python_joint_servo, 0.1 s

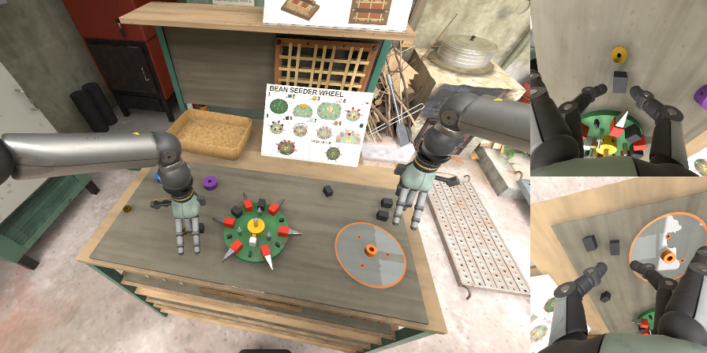R joints 97 52 -115 80 -72 8 -46, 569 -416 143, 0 0 -100, -96 29 0, 33, tips 0 -26 145, 23 102 129, 0 25 146, -23 101 131. L joints 89 37 -114 94 -65 -3 -30, 529 226 69, 1 1 -100, 100 7 1, 33, tips 0 26 144, 23 -103 129, 0 -25 146, -23 -102 129. Torso joints 837. Base. Head 0 48. Camera 135 -1 731, 67 0 -75, 0 -100 0
right.servo_j([1.697, 0.915, -2.004, 1.394, -1.253, 0.135, -0.798])
right.gripper.move(0.033)
right.move_thumb(0.000, -0.026, 0.145)
right.move_index(0.023, 0.102, 0.129)
right.move_middle(0.000, 0.025, 0.146)
right.move_ring(-0.023, 0.101, 0.131)
left.servo_j([1.549, 0.646, -1.998, 1.634, -1.138, -0.059, -0.518])
left.gripper.move(0.033)
left.move_thumb(0.000, 0.026, 0.144)
left.move_index(0.023, -0.103, 0.129)
left.move_middle(0.000, -0.025, 0.146)
left.move_ring(-0.023, -0.102, 0.129)
torso.move(0.837)
base.move(0.000, 0.000, 0.000)
head.move(0.001, 0.837)

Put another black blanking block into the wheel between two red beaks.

right.servo_j([1.697, 0.916, -2.004, 1.395, -1.253, 0.134, -0.797])
right.gripper.move(0.034)
right.move_thumb(0.000, -0.027, 0.145)
right.move_middle(0.000, 0.024, 0.146)
right.move_ring(-0.023, 0.104, 0.128)
left.servo_j([1.511, 0.637, -2.006, 1.598, -1.099, -0.071, -0.550])
left.gripper.move(0.032)
left.move_middle(0.000, -0.024, 0.146)
left.move_ring(-0.023, -0.102, 0.130)
